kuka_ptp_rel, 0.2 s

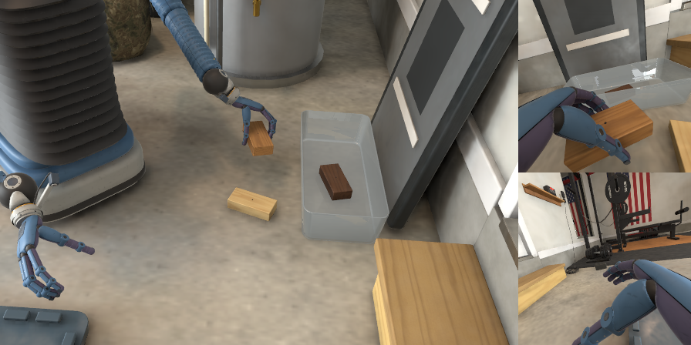R joints 25 41 -38 111 -43 -52 145, 719 -262 309, 77 39 -50, 55 -80 23, 116, tips 15 -27 139, 23 111 142, 6 111 142, -11 112 137. L joints -13 33 1 112 -25 -44 115, 465 510 159, 51 -14 -85, -44 -89 -12, 74, tips 14 6 144, 23 -84 143, 6 -83 143, -11 -84 138. Torso joints 62. Camera 1478 -483 1191, -54 54 -64, 67 74 5

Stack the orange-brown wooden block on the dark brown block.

R: PTP_REL {A1 -0.04, A2 -0.02, A3 -0.02, A4 -0.05, A5 -0.06, A6 0.03, A7 0.05}
L: PTP_REL {A1 3.25, A2 3.71, A3 -0.10, A4 -1.66, A5 5.21, A6 -0.54, A7 -1.27}
L: GRIP(54.7)
L: SET_thumb({thumb_x 0.6, thumb_y -1.4, thumb_z 0.2})
L: SET_index({index_x -0.1, index_y -1.4, index_z 0.2})
L: SET_middle({middle_x 0.0, middle_y -1.3, middle_z 0.4})
